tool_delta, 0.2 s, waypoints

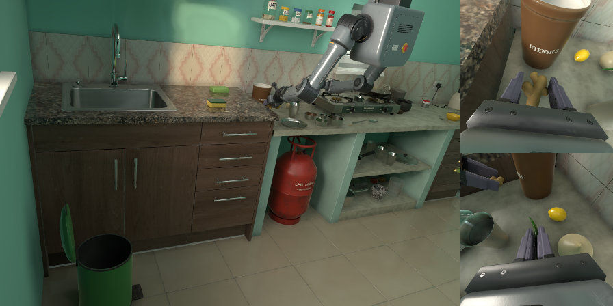R 519 597 2293, -77 63 -10, -17 -5 98, 11. L 331 607 2147, -27 59 76, 94 0 34, 51. Base. Camera 1481, 6 41 91, 99 -13 0

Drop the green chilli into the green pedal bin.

R522518481487489497498 L512500463503495496496 B500500500
